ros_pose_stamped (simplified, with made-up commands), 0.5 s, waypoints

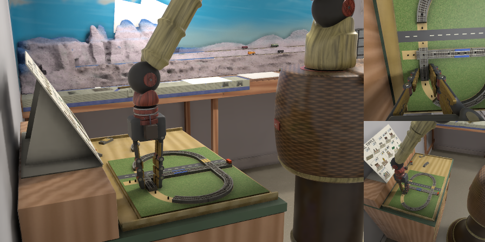R 630 278 42, -1 0 -100, -96 -29 1, 30. Base. Camera 595 1295 468, -5 -97 -25, -100 6 -3
pose: {position: {x: 0.6305, y: 0.2775, z: 0.0423}, orientation: {x: 0.805, y: -0.594, z: -0.002, w: 0.003}}
gripper: {position: 0.0302}
base: {forward: 0.0000, left: 0.0000, turn_left: 0.000}

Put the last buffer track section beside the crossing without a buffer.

pose: {position: {x: 0.6528, y: 0.2380, z: 0.0715}, orientation: {x: 0.761, y: -0.649, z: -0.002, w: -0.002}}
gripper: {position: 0.0182}
base: {forward: 0.0002, left: -0.0001, turn_left: 0.000}
